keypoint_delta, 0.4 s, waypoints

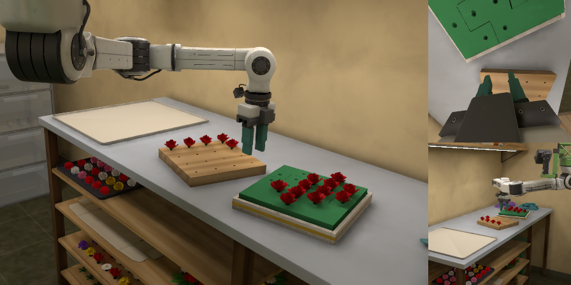R 122 393 1086, 0 100 -1, -76 -1 -65, 38. Base. Camera 484, 1 33 94, 100 -4 0

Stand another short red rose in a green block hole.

R452507651507500492492500514 B500500500
